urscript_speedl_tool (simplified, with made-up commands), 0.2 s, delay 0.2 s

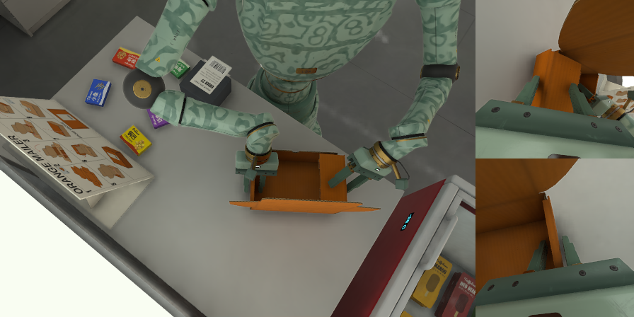R 55 944 225, -4 87 -49, -100 -3 4, 30. L 289 884 218, -59 70 -40, -78 -62 6, 59. Base. Camera 970, 1 95 32, 100 -1 0

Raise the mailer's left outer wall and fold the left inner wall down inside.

right: speedl(in_tool([0.000, 0.000, 0.000, 0.00, 0.00, 0.00]), a=5)
right: rq_move(185)
left: speedl(in_tool([-0.004, 0.007, 0.008, 0.03, -0.01, 0.00]), a=5)
left: rq_move(119)
set_base([0.000, 0.000, 0.00])
